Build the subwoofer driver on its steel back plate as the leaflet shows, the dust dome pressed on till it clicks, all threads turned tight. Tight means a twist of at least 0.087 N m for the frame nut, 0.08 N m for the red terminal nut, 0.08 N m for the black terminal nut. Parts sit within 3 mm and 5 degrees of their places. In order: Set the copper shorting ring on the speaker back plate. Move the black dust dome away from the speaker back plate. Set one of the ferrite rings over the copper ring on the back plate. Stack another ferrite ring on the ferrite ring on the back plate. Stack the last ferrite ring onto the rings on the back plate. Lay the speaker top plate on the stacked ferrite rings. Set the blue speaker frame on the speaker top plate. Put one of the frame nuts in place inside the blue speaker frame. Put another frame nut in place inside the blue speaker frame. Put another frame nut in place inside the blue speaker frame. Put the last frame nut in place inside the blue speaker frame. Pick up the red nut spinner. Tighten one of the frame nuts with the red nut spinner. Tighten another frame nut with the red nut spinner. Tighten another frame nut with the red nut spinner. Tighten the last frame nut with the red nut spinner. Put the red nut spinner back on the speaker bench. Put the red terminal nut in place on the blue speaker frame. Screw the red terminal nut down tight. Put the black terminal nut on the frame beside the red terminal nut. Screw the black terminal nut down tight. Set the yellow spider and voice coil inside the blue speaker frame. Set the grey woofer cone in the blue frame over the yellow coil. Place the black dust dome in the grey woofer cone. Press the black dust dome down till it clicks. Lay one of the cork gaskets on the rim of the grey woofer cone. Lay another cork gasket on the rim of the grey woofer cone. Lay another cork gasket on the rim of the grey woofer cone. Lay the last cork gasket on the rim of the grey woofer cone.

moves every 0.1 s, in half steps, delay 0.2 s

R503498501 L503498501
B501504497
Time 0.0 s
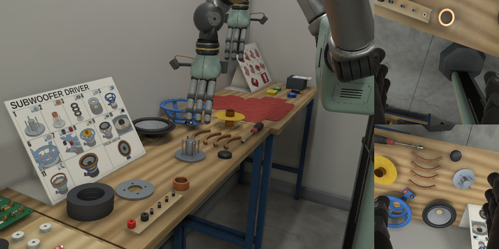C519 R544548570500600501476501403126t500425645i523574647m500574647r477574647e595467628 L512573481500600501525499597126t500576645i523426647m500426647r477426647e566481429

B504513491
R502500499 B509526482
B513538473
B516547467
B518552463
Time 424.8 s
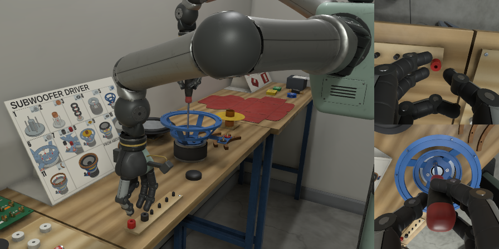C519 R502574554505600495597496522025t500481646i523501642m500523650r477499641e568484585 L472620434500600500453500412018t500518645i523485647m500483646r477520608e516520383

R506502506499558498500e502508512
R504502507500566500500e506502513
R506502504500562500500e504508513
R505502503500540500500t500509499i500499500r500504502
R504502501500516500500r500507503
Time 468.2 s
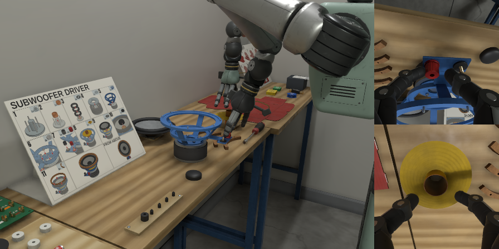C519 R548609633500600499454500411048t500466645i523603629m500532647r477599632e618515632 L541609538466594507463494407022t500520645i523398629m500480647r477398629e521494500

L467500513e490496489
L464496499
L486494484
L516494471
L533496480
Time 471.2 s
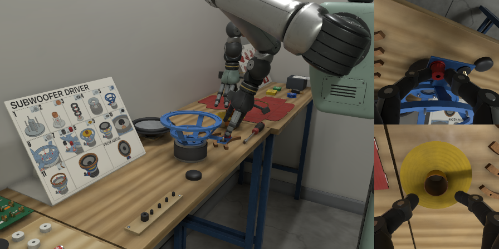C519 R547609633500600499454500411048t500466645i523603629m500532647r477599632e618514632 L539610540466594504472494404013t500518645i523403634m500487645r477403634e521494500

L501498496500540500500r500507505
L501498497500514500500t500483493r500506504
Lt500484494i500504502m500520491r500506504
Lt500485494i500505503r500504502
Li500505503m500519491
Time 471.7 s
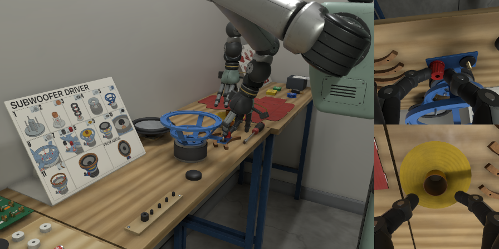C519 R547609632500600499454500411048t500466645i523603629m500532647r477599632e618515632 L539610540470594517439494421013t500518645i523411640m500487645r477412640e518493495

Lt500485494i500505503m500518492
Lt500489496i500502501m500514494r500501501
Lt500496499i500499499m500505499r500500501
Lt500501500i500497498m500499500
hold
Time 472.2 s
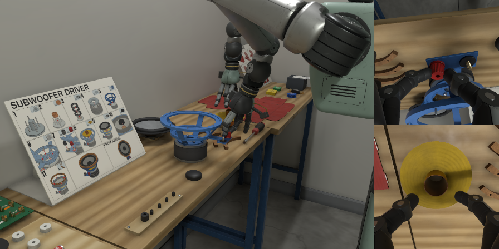C519 R548609632500600499454500411048t500466645i523603629m500532647r477599632e618515632 L539610540469594516439494421014t500518645i523417643m500487646r477415642e518493495

Lr500500499
Lt500500499m500499500r500499499
Lr500499499
hold
L501500497500494500500
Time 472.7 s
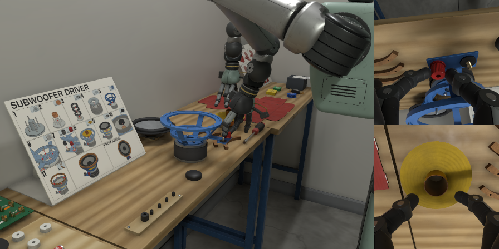C519 R548609632500600499454500411048t500466645i523603629m500532647r477599632e618515632 L539610540469594516439494421018t500520645i523414641m500485646r477415642e518493495

L502498499500470500500
L501498502500444500500
L501498502500432500500t500499500e524514532
L503498501500434500500
L502498499500458500500
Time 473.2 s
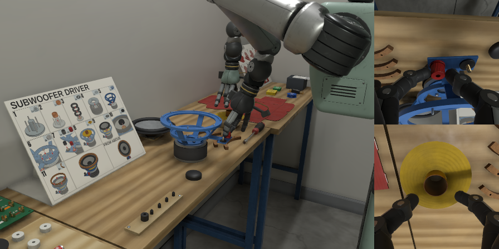C519 R548609632500600500454500411048t500466645i523603629m500532647r477599632e618515632 L539610540467594507464494407019t500521645i523414641m500484646r477415642e521495500

hold
L501498496t500498500
hold
hold
hold
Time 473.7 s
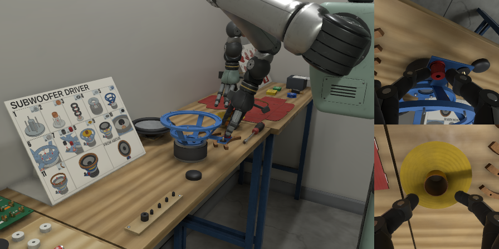C519 R548609632500600500454500411048t500466645i523603629m500532647r477599632e618515632 L539610541467594498488493401018t500520645i523414641m500484646r477415642e522496502

Lt500499500i500483488m500501501r500483487
Lt500491497i500485490m500512496r500485489
L499498496t500482492i500494496m500525488r500493495
L499498496502504499500t500477489m500531482r500506504
L501498496502522499500t500480491i500506505m500527485r500506505
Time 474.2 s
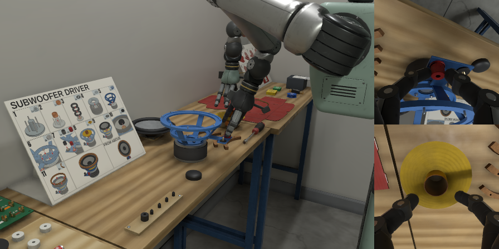C519 R548609632500600499454500411048t500466645i523603629m500532647r477599632e618515632 L539610541466594498488493401014t500518644i523401633m500487646r477402633e522496502

L501498496501538502500t500481492i500504503m500526486r500507504
L501498496501548502500i500503502m500526487r500507504
L501498496500546500500i500503502m500525487r500507504e489486480
L501498496500528500500t500482493r500507504
L501498497500512500500i500503502m500525488r500507504
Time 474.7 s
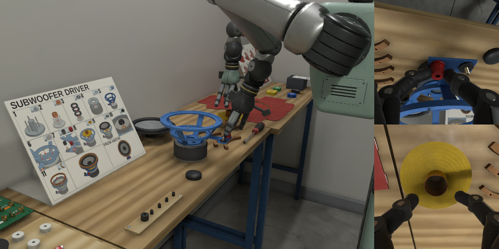C519 R548609632500600499454500411048t500466645i523603629m500532647r477599632e618515632 L539610540467594510457494410013t500518644i523410639m500487645r477413640e520494498

Lt500483493r500507503
Lm500524488r500505503
hold
Lt500484494m500523489r500502501
Lt500488495m500518492r500501500
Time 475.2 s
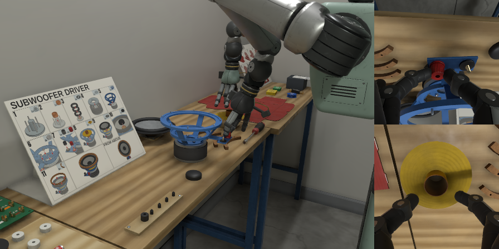C519 R548609632500600499454500411048t500466645i523603629m500532647r477599632e618515632 L539610540468594512452495412014t500518644i523413641m500487646r477421645e520493498

Lt500496499m500506498r500500499
Lt500501500m500499500r500498499
hold
L499498498500496500500t500501500r500499500
L500498500500478500500
L502500499500460500500
L502500499500454500500
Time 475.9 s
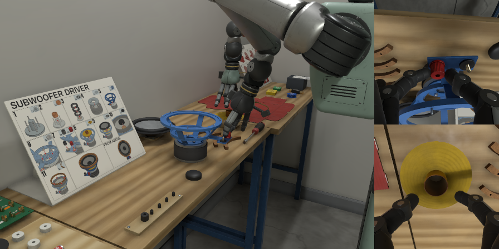C519 R548609632500600499454500411048t500466645i523603629m500532647r477599632e618515632 L539610540467594509459494409018t500520645i523413641m500485646r477421644e520494499

L502498499500454500500
L501498497500470500500t500499499
hold
Lt500498499
hold
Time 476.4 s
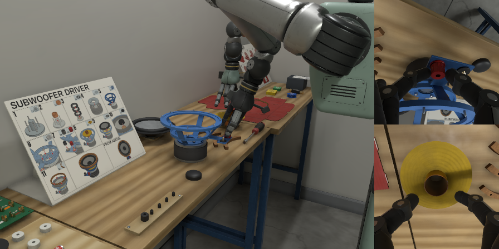C519 R548609633500600499454500411048t500466645i523603629m500532647r477599632e618515632 L538610541466594498489494401018t500520644i523413641m500485646r477421644e522497502

hold
Lt500492498i500487490m500512496r500479487
Lt500483494i500490493m500526488r500484491
Lt500476489i500496497m500535479r500494496
L501498497500504500500i500504503m500533480r500503502
L503498495500522500500t500478490i500506504m500531482r500506504
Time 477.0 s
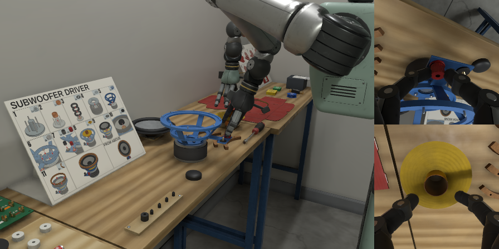C519 R548609633500600499454500411048t500466645i523603629m500532647r477599632e618515632 L539610541466594498488494401014t500518644i523404635m500487645r477406637e522497502

L503498495500540500500t500479491i500506504m500529484r500507504e494486487
L502498493500546500500t500480491i500505503m500528485
L503498495500544500500t500481492i500506504m500528486r500505503
L501498496500528500500t500482492i500506503m500527486r500506503
L501498497500512500500t500483493m500526487
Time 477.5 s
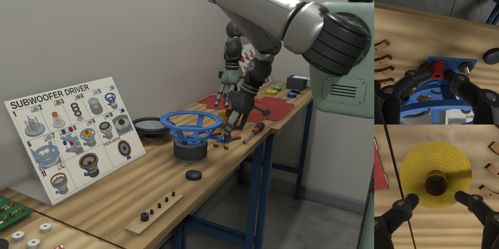C519 R548609632500600499454500411048t500466645i523603629m500532647r477599632e618514632 L539610540467594510457494410013t500518644i523412640m500487646r477416642e520494498

Lt500484493m500525487
Lt500485494i500504502m500524488r500503501
Li500505502
hold
Lt500489496i500502501m500518492
Lt500496499i500498499m500506498
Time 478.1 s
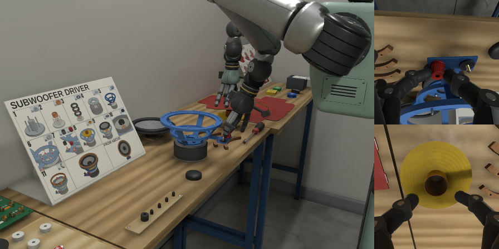C519 R548609632500600499454500411048t500466645i523603629m500532647r477599632e618514632 L539610540468594511453494412013t500518644i523420644m500487646r477422645e519494498

Lt500501500i500497499m500499500r500499500
hold
L501498497500498500500
L499498498500480500500
L500498500500460500500
L503500501500452500500e516512522
L502500499500454500500
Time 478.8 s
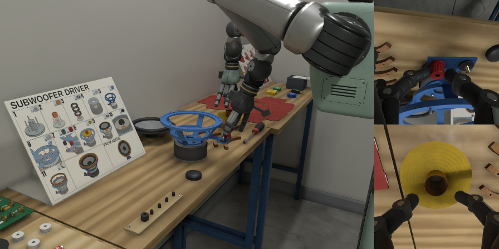C519 R548609632500600499454500411048t500466645i523603629m500532647r477599632e618514632 L539610540467594506467494406018t500520644i523419644m500485646r477421645e520495500

L501498497500470500500t500499499
L501498497
hold
L501498497500500500500
Lt500498499
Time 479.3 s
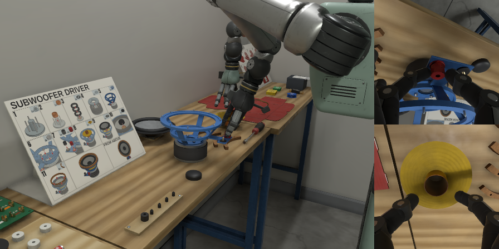C519 R548609632500600499454500411048t500466645i523603629m500532647r477599632e618515632 L539610540467594498488494401018t500520644i523419644m500485646r477421645e522496502

hold
Li500479486m500505498r500477485
L499498496t500490497i500484490m500517493r500481489
Li500496497r500493496
Li500503502
L501498496500504500500t500489496i500504503m500517493r500506505
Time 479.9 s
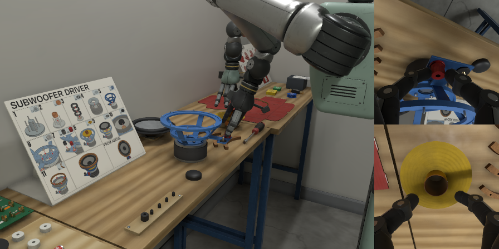C519 R548609633500600499454500411048t500466645i523603629m500532647r477599632e618515632 L539610541467594498488494401015t500519644i523405635m500487645r477404635e522496502

L500498494501522502500t500490497i500500499m500515494r500506504
L500498494501540502500i500499500r500504503
L500500494500546500500m500517493r500501501
L500500494500546500500t500489496i500499499m500519492e489486480
L501500496500530500500t500489496i500501500m500521491
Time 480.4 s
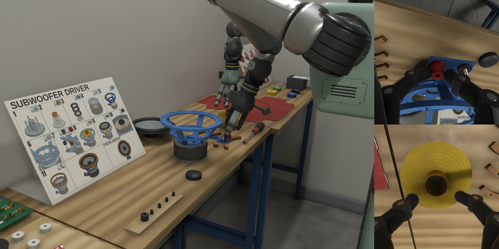C519 R548609632500600499454500411048t500466645i523603629m500532647r477599632e618515632 L539610540466594507464494407014t500518644i523412640m500486646r477414642e520495499

Lt500487495i500503502m500523489
Lt500486494i500505503m500526487
Lt500484493m500527485
Lt500482492i500502501m500530484r500499499
Lt500483493i500501500m500529485
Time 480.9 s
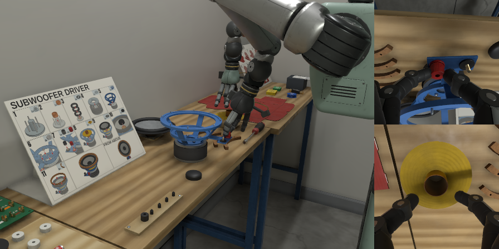C519 R548609633500600499454500411048t500466645i523603629m500532647r477599632e618515632 L539610540467594511453494412013t500518644i523415642m500487646r477412641e520493498

L501498497500502500500t500487495m500522490
Lt500496498m500508497r500498499
Lt500501500i500499500m500499500
hold
L501500497500498500500
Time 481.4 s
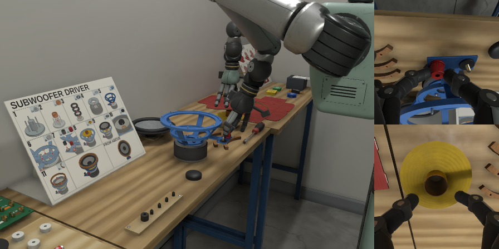C519 R548609632500600499454500411048t500466645i523603629m500532647r477599632e618515632 L539610540467594511452494412015t500519644i523416643m500486646r477414642e520493498

L501500497500480500500
L500498500500460500500
L500498500500450500500
L502498499500454500500m500502499
L502498499500472500500
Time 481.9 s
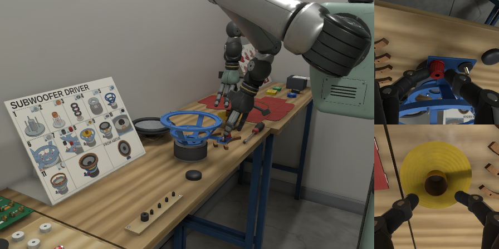C519 R548609633500600499454500411048t500466645i523603629m500532647r477599632e618515632 L538610540466594502476494403018t500519644i523416643m500484646r477412641e521495501

L501498497500490500500m500503499
Lt500498499
hold
hold
L501500497t500493498i500484488m500513495r500486489
Lt500484494i500489492m500526487r500489492
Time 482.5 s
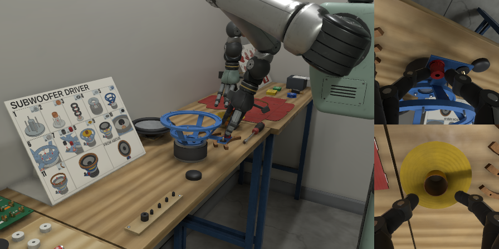C519 R548609632500600499454500411048t500466645i523603629m500532647r477599632e618515632 L538610540466594498488493401018t500520644i523416643m500484646r477412641e522497502

Lt500477489i500496497m500535479r500494496
L501498496500504500500i500506504m500534480r500502502
L503498495500522500500t500477489r500505504
L502498493500540500500t500477490i500507504m500533481r500506504e494486487
L500498494500548500500t500480491i500507504m500530483r500504503
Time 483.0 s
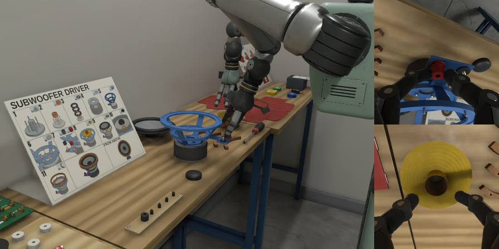C519 R548609633500600499454500411048t500466645i523603629m500532647r477599632e618515632 L539610540466594500481493402014t500518643i523410639m500487645r477407637e522496501

L503498495500544500500i500507504
L501498496500528500500t500479491i500507504m500533481r500503502
Lr500501501
Lt500480491m500532482
L501500497
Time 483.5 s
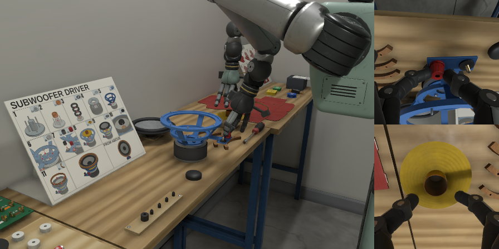C519 R548609632500600499454500411048t500466645i523603629m500532647r477599632e618514632 L539610540468594511453494412013t500517643i523420644m500487645r477412640e519494498

L501500497500502500500
Lt500481492m500531483
hold
Lt500486494m500524488
Lt500495498m500509497r500499500
Lt500501500m500500501
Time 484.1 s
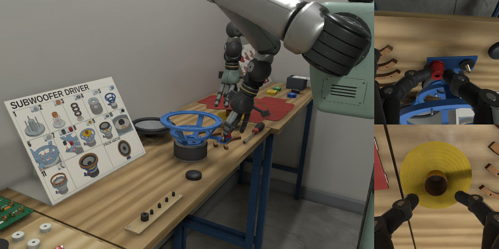C519 R548609632500600499454500411048t500466645i523603629m500532647r477599632e618514632 L539610540468594511452494412013t500517643i523421645m500487645r477412641e519494498

Lm500499500
L501500497500498500500
L499498498500480500500m500501499r500501501
L500498500500460500500
L501498502500452500500m500502499r500501501e518510523
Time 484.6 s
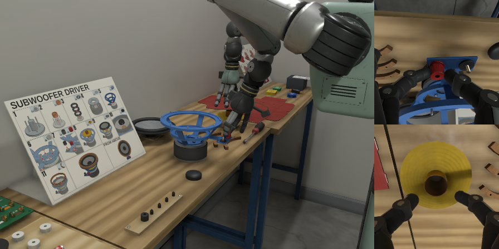C519 R548609632500600499454500411048t500466645i523603629m500532647r477599632e618514632 L538610540467594509458494410017t500519644i523421645m500484646r477412640e520494498

L503498501500454500500t500498499m500503499
L502498499501470502500
Lt500497499m500503499r500499500
hold
Lt500496499m500503499
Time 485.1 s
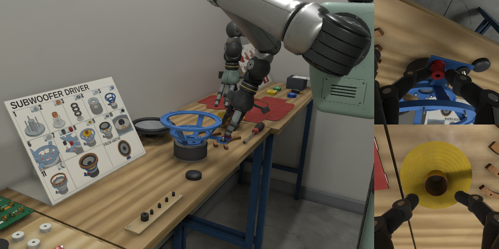C519 R548609632500600499454500411048t500466645i523603629m500532647r477599632e618515632 L538610541466594498488493401017t500520644i523421645m500485646r477413641e523496502

hold
Lt500496499m500504499
Lt500498500i500477485m500506499r500486489
L501498497501500497500t500489496i500481488m500519492r500487490
Lt500480491i500491494m500531483r500492494
Lt500476489i500501501m500534480r500499500
L501498496500504500500i500504503r500503502
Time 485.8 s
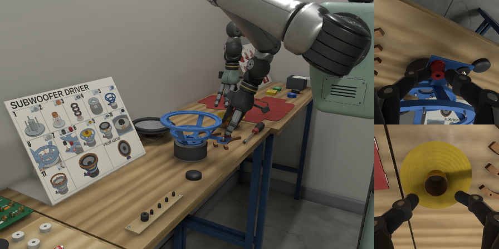C519 R548609633500600499454500411048t500466645i523603629m500532647r477599632e618515632 L539610541467594498488494401014t500519644i523405635m500487645r477405636e522496502

L501498496500522500500t500479491i500502501m500529484r500504503
L500498494501538502500t500486495i500503502m500521490r500506504
L500498494501546502500t500491497i500502502m500513495r500507504
L500500494500546500500r500503502
L503500495500530500500t500490497m500517493r500503502
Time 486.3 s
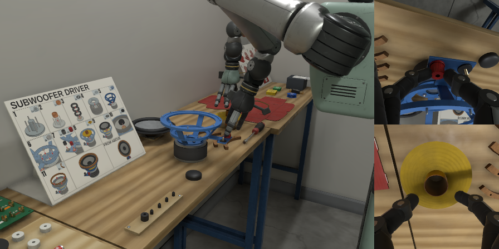C519 R548609632500600499454500411048t500466645i523603629m500532647r477599632e618515632 L539610540467594507465494407014t500518644i523413641m500487646r477412641e520494499

L503500497500510500500t500488496i500500499m500520491r500503502
L501500497t500487495i500502501m500523489r500502501
Lt500485494i500503502m500525487r500500499
Lt500484493i500505503m500526486r500499499
Lt500483493i500504502m500527486r500502501
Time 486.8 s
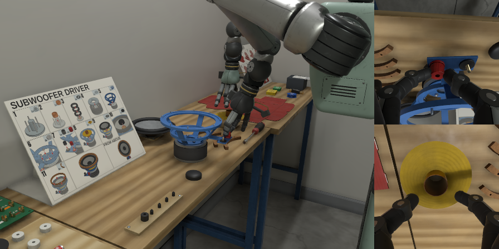C519 R548609633500600499454500411048t500466645i523603629m500532647r477599632e618515632 L539610540468594511453495412013t500518644i523414642m500487646r477416642e519494497

Lt500488495i500501500m500520490r500503502
Lt500496499i500498499m500507498r500501501
Lt500501500i500497498m500499500r500499499
hold
L501498497500498500500t500501500r500499499
L502498499500480500500i500499500e510500511
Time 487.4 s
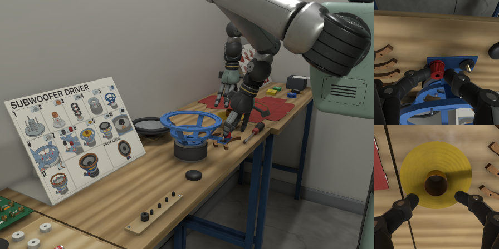C519 R548609632500600499454500411048t500466645i523603629m500532647r477599632e618515632 L539610540468594511453495412016t500519644i523416642m500485646r477416643e519494497

L502498499500460500500
L500498500500452500500
L500498500500454500500
L502498499500470500500
L501500497500490500500t500499499m500502499
